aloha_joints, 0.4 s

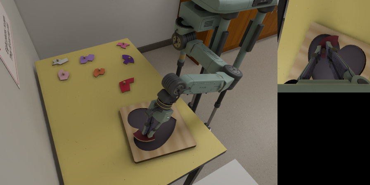R joints -100 87 72 98 96 84 -15, 631 441 76, 40 12 -91, 31 -95 0, 13. Torso joints 556. Base. Camera 847 837 794, -26 -64 -73, -93 36 2
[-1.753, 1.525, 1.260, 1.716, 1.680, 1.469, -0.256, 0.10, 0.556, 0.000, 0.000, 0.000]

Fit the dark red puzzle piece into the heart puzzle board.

[-1.741, 1.518, 1.277, 1.633, 1.701, 1.442, -0.206, 0.00, 0.556, 0.000, 0.000, 0.000]
